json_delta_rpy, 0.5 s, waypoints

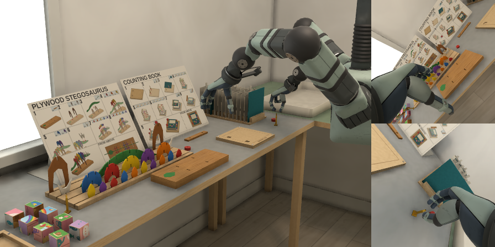R 362 -586 81, 0 1 -100, 94 -34 0, 20, tips 13 23 104, 20 56 105, 5 56 105, -9 34 55. L 482 131 266, 1 0 -100, -91 41 -1, 81, tips 13 10 103, 18 -89 104, 3 -89 105, -11 -90 102. Base. Camera 154 1653 694, 27 -92 -30, -96 -28 0

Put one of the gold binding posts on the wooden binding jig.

{"right": {"position": {"x": 1.6, "y": -4.6, "z": -51.8}, "rotation": {"roll": -0.4, "pitch": -0.1, "yaw": -19.8}, "thumb": {"thumb_x": 0.1, "thumb_y": 1.4, "thumb_z": 0.0}, "index": {"index_x": 0.0, "index_y": -1.5, "index_z": 0.0}, "middle": {"middle_x": 0.0, "middle_y": -1.5, "middle_z": 0.0}, "ring": {"ring_x": 0.0, "ring_y": 0.2, "ring_z": 0.0}}, "left": {"position": {"x": 0.1, "y": -0.2, "z": 0.1}}}
